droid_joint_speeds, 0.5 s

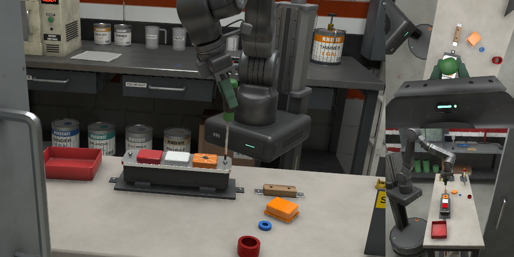R joints -19 28 81 19 85 -126, 464 154 238, -31 24 -92, 62 78 -1, 32. Torso joints 527. Base. Camera 1318 695 546, -75 -56 -36, -62 79 5

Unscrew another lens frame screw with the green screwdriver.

[0.02, -0.36, 0.47, 0.13, -0.86, 1.81, 1.00, 0.000, 0.000, 0.000, 0.000]
